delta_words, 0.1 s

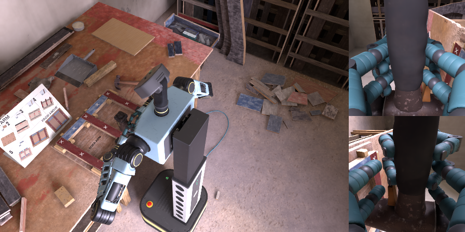R -243 1363 911, -51 19 -84, -10 -98 -16, 58, tips 18 -37 131, 19 37 131, -19 37 131, -19 -37 131. L -231 1356 896, 51 -1 86, 1 100 1, 33, tips 19 25 130, 19 -24 130, -19 -22 130, -19 25 130. Base. Camera 2382, -1 81 59, 100 1 0

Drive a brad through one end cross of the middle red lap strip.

R right 1 down 8 near 1 tipaway 0 close 1t500500500i500500500m500500500r500500500 L down 8 tipnear 1 tipright 2 close 15t500467485i500546471m500546466r500451467 B500500500
